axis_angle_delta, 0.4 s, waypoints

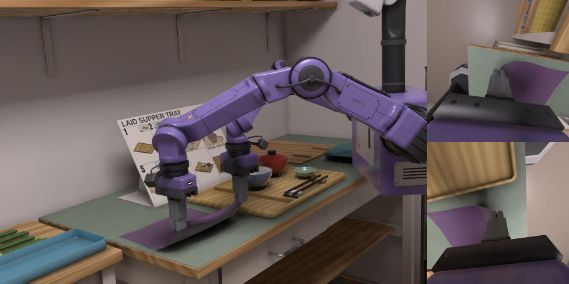R 482 90 875, 0 0 -100, -77 64 0, 2. L 631 271 875, 0 0 -100, 77 -64 0, 2. Base. Camera 480 1436 1304, 5 -98 -20, -100 -4 -7

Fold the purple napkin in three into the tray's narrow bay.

right position: 2.7 -4.6 10.4; rotation: -0.08 0.08 0.99 9.0; gripper: 0.1
left position: -0.2 -2.5 10.4; rotation: 0.10 0.19 0.98 8.9; gripper: 0.2
base: 0.0 0.0 0.0
